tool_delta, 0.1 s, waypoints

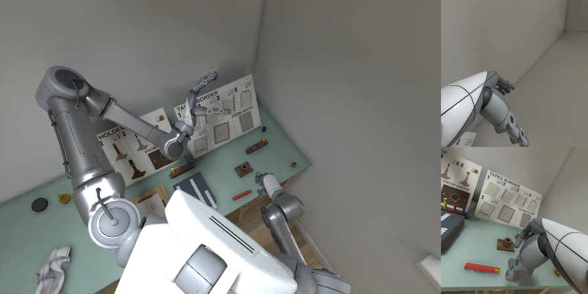R 161 1017 351, -27 95 18, -14 -22 96, 15, tips 16 29 122, 18 73 123, 7 46 80, -11 44 71. L -1 602 519, 94 -13 32, 34 41 -84, 104, tips 9 10 133, 25 -112 135, 6 -113 135, -11 -113 131. Base. Camera 1139, 0 88 47, 100 0 0

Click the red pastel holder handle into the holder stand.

R485506532517512489500t500499500i500500500m500500500r500500500 L434536486498484491500 B500500500
